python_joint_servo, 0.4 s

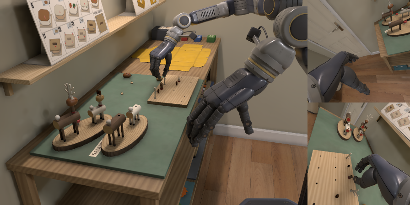R joints 73 81 -100 91 102 -43 -32, 511 -288 93, 6 5 -100, 76 65 8, 18, tips 15 30 124, 23 63 125, 6 63 126, -10 40 66, -22 39 59. L joints 85 57 -47 123 60 -106 19, 374 379 234, 0 0 -100, -99 -17 0, 96, tips 15 12 123, 21 -106 124, 4 -106 125, -13 -107 122, -28 -104 102. Torso joints 560. Base. Camera 475 897 565, 5 -89 -45, -100 -4 -3
right.servo_j([1.275, 1.419, -1.744, 1.586, 1.777, -0.743, -0.555])
right.gripper.move(0.018)
right.move_thumb(0.015, 0.030, 0.124)
right.move_index(0.023, 0.063, 0.125)
right.move_middle(0.006, 0.063, 0.126)
right.move_ring(-0.010, 0.040, 0.066)
right.move_little(-0.022, 0.039, 0.059)
left.servo_j([1.480, 0.998, -0.825, 2.148, 1.041, -1.857, 0.325])
left.gripper.move(0.096)
left.move_thumb(0.015, 0.012, 0.123)
left.move_index(0.021, -0.106, 0.124)
left.move_middle(0.004, -0.106, 0.125)
left.move_ring(-0.013, -0.107, 0.122)
left.move_little(-0.028, -0.104, 0.102)
torso.move(0.560)
base.move(0.000, 0.000, 0.000)

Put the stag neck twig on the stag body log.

right.servo_j([1.269, 1.344, -1.803, 1.538, 1.748, -0.691, -0.612])
right.move_index(0.023, 0.064, 0.125)
right.move_little(-0.021, 0.039, 0.060)
left.servo_j([1.482, 0.996, -0.827, 2.149, 1.040, -1.856, 0.323])
